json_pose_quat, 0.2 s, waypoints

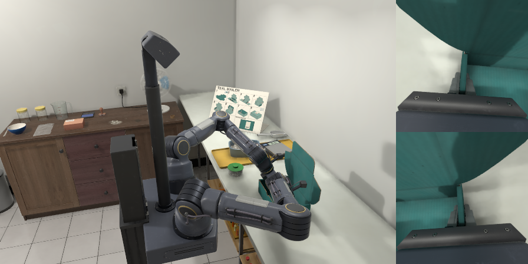R 541 -126 26, 55 -4 -84, -7 -100 0, 13. L 556 98 26, 54 -4 -84, -7 -100 0, 9. Base. Camera -96 -1046 935, 19 88 -43, 97 -23 -4
{"right": {"position": [0.541, -0.126, 0.026], "rotation": [0.009, 0.958, -0.033, 0.285], "gripper": 0.013}, "left": {"position": [0.556, 0.098, 0.026], "rotation": [0.010, 0.959, -0.032, 0.283], "gripper": 0.009}, "base": [0.000, 0.000, 0.000]}

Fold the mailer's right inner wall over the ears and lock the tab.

{"right": {"position": [0.542, -0.126, 0.027], "rotation": [0.014, 0.956, -0.036, 0.292], "gripper": 0.030}, "left": {"position": [0.559, 0.098, 0.026], "rotation": [0.009, 0.956, -0.032, 0.290], "gripper": 0.030}}
